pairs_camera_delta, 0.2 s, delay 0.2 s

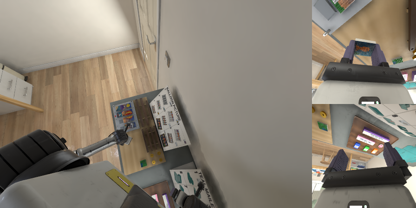R 128 487 580, -17 48 86, 79 59 -17, 94. L -221 266 861, 0 37 93, 90 40 -16, 44. Base. Camera 1795, 0 -36 -93

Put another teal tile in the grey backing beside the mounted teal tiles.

R: position x=+0 y=+0 z=+0 | L: position x=-30 y=-55 z=+21 rotation rx=+0.2 ry=-19.5 rz=-48.9 grip=-10 | base forward=+0 left=+0 turn_left=+0.0
